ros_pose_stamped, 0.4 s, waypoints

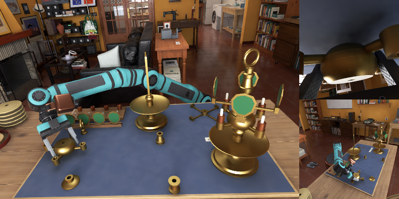R 978 -471 894, 36 60 -71, -86 52 1, 83. Base. Camera 1446 58 1405, -83 -28 -47, -28 96 -8
pose: {position: {x: 0.9778, y: -0.4710, z: 0.8940}, orientation: {x: -0.454, y: 0.807, z: 0.189, w: 0.329}}
gripper: {position: 0.0834}
base: {forward: 0.0000, left: 0.0000, turn_left: 0.000}

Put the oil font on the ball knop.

pose: {position: {x: 0.9538, y: -0.4165, z: 1.0425}, orientation: {x: -0.454, y: 0.806, z: 0.187, w: 0.330}}
gripper: {position: 0.0734}
base: {forward: 0.0001, left: 0.0000, turn_left: 0.000}
